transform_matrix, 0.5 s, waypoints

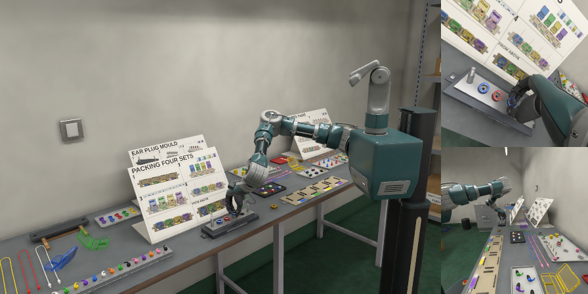R 562 -88 54, 5 -1 -100, 56 -83 4, 16, tips 16 31 124, 24 62 125, 6 61 125, -10 43 55, -22 42 51. Base. Camera 640 1098 668, -3 -96 -27, -100 4 -5
matrix: 0.826 0.562 0.050 0.562 0.563 -0.826 -0.014 -0.088 0.033 0.040 -0.999 0.054; gripper: 0.016; thumb: 0.016 0.031 0.124; index: 0.024 0.062 0.125; middle: 0.006 0.061 0.125; ring: -0.010 0.043 0.055; little: -0.022 0.042 0.051
base: 0.000 0.000 0.000

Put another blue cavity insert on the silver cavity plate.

matrix: 0.826 0.562 0.050 0.562 0.563 -0.826 -0.015 -0.089 0.033 0.040 -0.999 0.046; gripper: 0.002; thumb: 0.018 0.047 0.119; index: 0.023 0.055 0.122; middle: 0.005 0.054 0.122; ring: -0.010 0.044 0.055
